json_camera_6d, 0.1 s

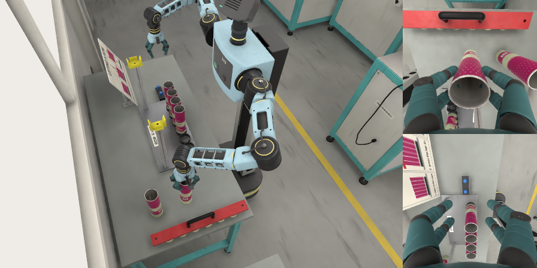R -242 -457 1572, 0 58 81, 93 -29 21, 59, tips 19 -38 131, 19 38 131, -19 38 131, -19 -38 131. L -70 212 1220, -1 58 81, -93 29 -22, 39, tips 19 27 130, 19 -28 131, -19 -27 130, -19 27 130. Base. Camera 2079, 0 -59 -81
{"right": {"position": [-0.242, -0.457, 1.572], "rotation": [-0.360, -0.759, 0.542, 0.933, -0.292, 0.211], "gripper": 0.059, "thumb": [0.019, -0.038, 0.131], "index": [0.019, 0.038, 0.131], "middle": [-0.019, 0.038, 0.131], "ring": [-0.019, -0.038, 0.131]}, "left": {"position": [-0.070, 0.212, 1.220], "rotation": [0.364, 0.758, -0.542, -0.932, 0.291, -0.218], "gripper": 0.039, "thumb": [0.019, 0.027, 0.130], "index": [0.019, -0.028, 0.131], "middle": [-0.019, -0.027, 0.130], "ring": [-0.019, 0.027, 0.130]}, "base": [0.000, 0.000, 0.000]}

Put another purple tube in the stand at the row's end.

{"right": {"position": [-0.242, -0.457, 1.572], "rotation": [-0.360, -0.759, 0.542, 0.933, -0.291, 0.212], "gripper": 0.060, "thumb": [0.019, -0.038, 0.131], "index": [0.019, 0.038, 0.131], "middle": [-0.019, 0.038, 0.131], "ring": [-0.019, -0.038, 0.131]}, "left": {"position": [-0.069, 0.161, 1.243], "rotation": [0.362, 0.758, -0.542, -0.932, 0.294, -0.211], "gripper": 0.024, "thumb": [0.019, 0.013, 0.127], "index": [0.019, -0.005, 0.124], "middle": [-0.019, -0.005, 0.123], "ring": [-0.019, 0.006, 0.124]}, "base": [0.000, 0.000, 0.000]}
